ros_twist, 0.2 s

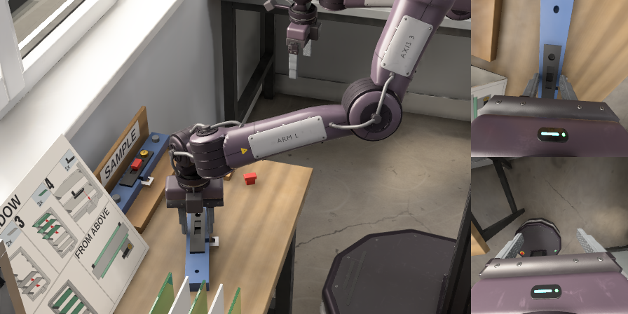R 411 -163 111, 0 0 -100, 0 -100 0, 110. L 451 415 38, 0 0 -100, -92 -39 0, 41. Base. Camera -10 1339 1027, 29 -73 -62, -93 -36 -2

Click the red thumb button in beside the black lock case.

right_twist: {linear: {x: 0.000, y: 0.000, z: 0.000}, angular: {x: 0.00, y: 0.00, z: 0.00}}
right_gripper: {position: 0.110}
left_twist: {linear: {x: -0.002, y: 0.003, z: 0.004}, angular: {x: 0.00, y: 0.00, z: 0.00}}
left_gripper: {position: 0.041}
cmd_vel: {linear: {x: 0.000, y: 0.000}, angular: {z: 0.00}}
